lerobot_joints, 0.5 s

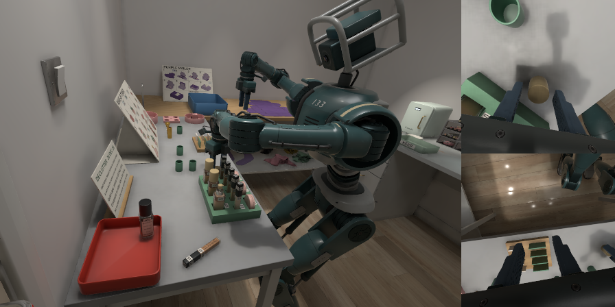R joints 123 81 -97 127 110 -107 29, 310 -330 1032, 0 0 -100, -34 94 0, 42. L joints 89 5 -100 88 89 -80 -142, 414 -56 838, 0 0 -100, -71 -71 0, 46. Torso joints 336. Base. Camera 441 777 1305, -8 -90 -43, -99 4 11
{"right_j1.pos": 122.9, "right_j2.pos": 81.1, "right_j3.pos": -96.9, "right_j4.pos": 127.3, "right_j5.pos": 109.9, "right_j6.pos": -106.9, "right_j7.pos": 29.0, "right_grip.pos": 39, "left_j1.pos": 88.7, "left_j2.pos": 4.9, "left_j3.pos": -100.2, "left_j4.pos": 88.1, "left_j5.pos": 89.2, "left_j6.pos": -79.5, "left_j7.pos": -141.7, "left_grip.pos": 42, "t1.pos": 336.0, "forward.pos": 0.0, "left.pos": 0.0, "turn_left.pos": 0.0}

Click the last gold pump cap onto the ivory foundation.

{"right_j1.pos": 122.9, "right_j2.pos": 81.1, "right_j3.pos": -96.9, "right_j4.pos": 127.3, "right_j5.pos": 109.9, "right_j6.pos": -106.9, "right_j7.pos": 29.0, "right_grip.pos": 39, "left_j1.pos": 87.0, "left_j2.pos": 4.6, "left_j3.pos": -101.2, "left_j4.pos": 87.4, "left_j5.pos": 87.6, "left_j6.pos": -78.2, "left_j7.pos": -141.7, "left_grip.pos": 42, "t1.pos": 336.0, "forward.pos": 0.2, "left.pos": 0.1, "turn_left.pos": 0.0}
